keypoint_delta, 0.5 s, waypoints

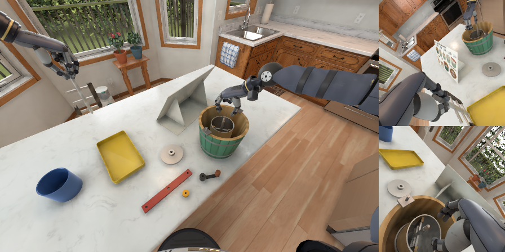R 162 415 462, 0 100 1, -84 0 54, 42, tips 15 18 124, 24 75 125, 6 75 125, -10 40 66, -21 39 59. L -411 237 451, 0 100 0, -77 0 -63, 1, tips 16 -37 124, 24 -51 126, 7 -56 125, -10 -43 56, -22 -42 51. Base. Head -2 48. Camera 665, 0 74 67, 100 0 0

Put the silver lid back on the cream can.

R393501471493501478506501517t500496500i499504500m500504500r500500499l500500499 L500500500504499502497499496t499486495i499503499m499512493r500501500l500500500
